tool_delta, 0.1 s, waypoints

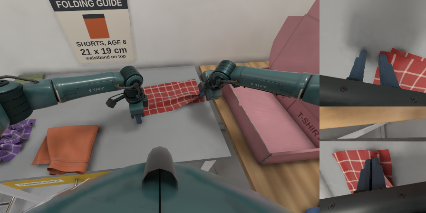R 195 498 497, -8 90 44, 18 44 -88, 2. L -88 520 376, 1 100 -1, -22 1 98, 24. Base. Head 0 50. Camera 1313, 0 76 64, 100 0 0

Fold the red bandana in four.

R499508506503500500501 L503500502500500502500 B500500500 E501500
